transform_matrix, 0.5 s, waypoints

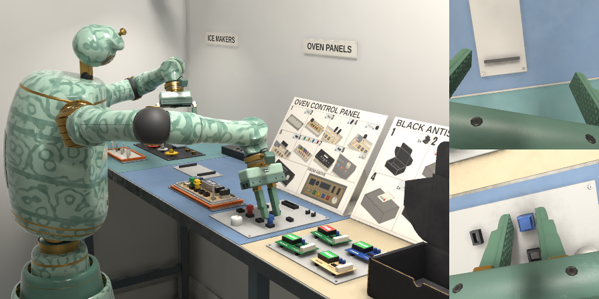R 583 -448 42, 17 -37 -91, -92 -38 -1, 26. L 405 191 152, 3 -41 -91, -100 -7 0, 110. Base. Camera 228 -1875 556, 16 96 -23, 99 -16 0
right matrix: 0.345 -0.924 0.165 0.583 -0.846 -0.383 -0.371 -0.448 0.406 -0.012 -0.914 0.042; gripper: 0.026
left matrix: 0.063 -0.997 0.032 0.405 -0.908 -0.071 -0.414 0.191 0.415 -0.003 -0.910 0.152; gripper: 0.110
base: 0.000 0.000 0.000

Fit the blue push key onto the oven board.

right matrix: 0.346 -0.924 0.165 0.582 -0.846 -0.383 -0.371 -0.448 0.406 -0.012 -0.914 0.054; gripper: 0.007
